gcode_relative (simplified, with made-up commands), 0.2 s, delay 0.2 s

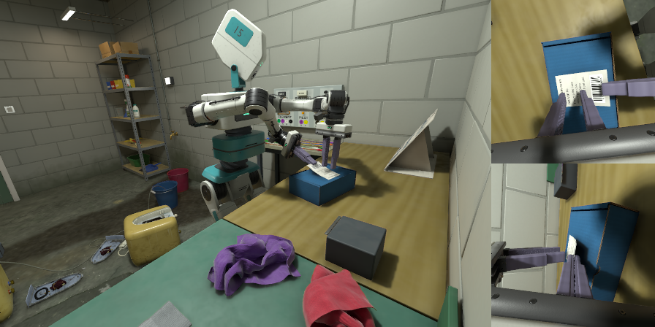R 465 54 114, 90 -10 -42, -42 5 -91, 0. L 539 54 123, -1 -9 -100, -99 12 0, 30. Base. Camera 959 -747 437, -72 61 -32, 66 75 -6

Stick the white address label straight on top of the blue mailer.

T1 G91 G1 X-0.3 Y0.2 Z-4.3 A0.0 B0.0 C0.0 S0.0
T2 G91 G1 X0.0 Y-0.3 Z-14.1
